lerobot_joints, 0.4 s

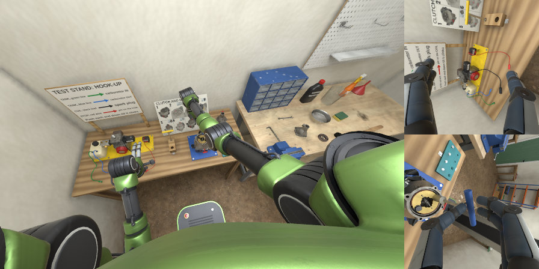R joints -15 46 41 -6 -100 152, 595 -144 1112, -60 -54 -59, -43 -41 81, 18, tips 0 -18 145, 12 17 146, -12 17 146. L joints 4 -18 136 0 -108 0, 447 248 1147, 76 5 -64, -64 -5 -76, 126, tips 0 75 145, 12 -74 147, -12 -74 147. Torso joints 842. Base. Head -12 58. Camera 102 -14 1833, 52 -11 -85, -21 -98 0
{"right_j1.pos": -15.2, "right_j2.pos": 46.4, "right_j3.pos": 41.5, "right_j4.pos": -5.6, "right_j5.pos": -100.4, "right_j6.pos": 152.3, "right_grip.pos": 14, "right_thumb_x.pos": 0.0, "right_thumb_y.pos": -18.2, "right_thumb_z.pos": 144.9, "right_index_x.pos": 11.5, "right_index_y.pos": 17.2, "right_index_z.pos": 146.2, "right_middle_x.pos": -11.5, "right_middle_y.pos": 16.8, "right_middle_z.pos": 145.8, "left_j1.pos": 4.3, "left_j2.pos": -17.9, "left_j3.pos": 136.3, "left_j4.pos": 0.1, "left_j5.pos": -108.4, "left_j6.pos": -0.3, "left_grip.pos": 100, "left_thumb_x.pos": 0.0, "left_thumb_y.pos": 75.2, "left_thumb_z.pos": 145.4, "left_index_x.pos": 11.5, "left_index_y.pos": -74.1, "left_index_z.pos": 146.5, "left_middle_x.pos": -11.5, "left_middle_y.pos": -74.1, "left_middle_z.pos": 146.5, "t1.pos": 842.3, "forward.pos": 0.0, "left.pos": 0.0, "turn_left.pos": 0.0, "pan.pos": -11.9, "tilt.pos": 58.1}

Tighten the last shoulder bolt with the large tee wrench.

{"right_j1.pos": -22.0, "right_j2.pos": 35.6, "right_j3.pos": 65.6, "right_j4.pos": -11.3, "right_j5.pos": -109.3, "right_j6.pos": 124.5, "right_grip.pos": 17, "right_thumb_x.pos": 0.0, "right_thumb_y.pos": -19.8, "right_thumb_z.pos": 145.0, "right_index_x.pos": 11.5, "right_index_y.pos": 18.5, "right_index_z.pos": 146.2, "right_middle_x.pos": -11.5, "right_middle_y.pos": 18.8, "right_middle_z.pos": 146.9, "left_j1.pos": 4.3, "left_j2.pos": -18.0, "left_j3.pos": 136.5, "left_j4.pos": 0.1, "left_j5.pos": -108.4, "left_j6.pos": -0.3, "left_grip.pos": 100, "left_thumb_x.pos": 0.0, "left_thumb_y.pos": 75.2, "left_thumb_z.pos": 145.4, "left_index_x.pos": 11.5, "left_index_y.pos": -74.1, "left_index_z.pos": 146.5, "left_middle_x.pos": -11.5, "left_middle_y.pos": -74.1, "left_middle_z.pos": 146.5, "t1.pos": 842.2, "forward.pos": 0.1, "left.pos": 0.0, "turn_left.pos": 0.0, "pan.pos": -11.9, "tilt.pos": 58.1}
